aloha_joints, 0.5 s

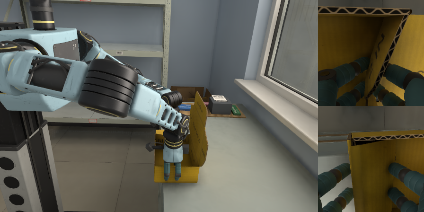R joints 92 28 -125 90 99 -46 -33, 472 -93 819, 1 19 -98, 0 98 19, 44, tips 18 -31 130, 19 29 130, -19 30 130, -19 -30 131. L joints 49 26 -68 85 51 -86 -36, 483 105 798, 5 0 -100, -2 100 0, 0, tips 17 6 130, 19 -7 130, -19 -9 131, -19 5 131. Torso joints 721. Base. Camera 411 -719 1331, 1 92 -38, 100 0 3
[0.852, 0.446, -1.191, 1.476, 0.897, -1.505, -0.628, 0.00, 0.017, 0.006, 0.130, 0.019, -0.007, 0.130, -0.019, -0.009, 0.131, -0.019, 0.005, 0.131, 1.614, 0.485, -2.184, 1.578, 1.725, -0.807, -0.571, 0.40, 0.018, -0.031, 0.130, 0.019, 0.029, 0.130, -0.019, 0.030, 0.130, -0.019, -0.030, 0.131, 0.721, 0.000, 0.000, 0.000]

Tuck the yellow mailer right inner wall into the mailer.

[0.842, 0.434, -1.200, 1.449, 0.887, -1.482, -0.633, 0.00, 0.018, -0.009, 0.123, 0.019, 0.014, 0.119, -0.019, 0.012, 0.119, -0.019, -0.017, 0.118, 1.585, 0.355, -2.181, 1.496, 1.586, -0.949, -0.419, 0.23, 0.018, -0.022, 0.130, 0.019, 0.018, 0.129, -0.019, 0.020, 0.129, -0.019, -0.019, 0.129, 0.719, 0.000, 0.000, 0.000]
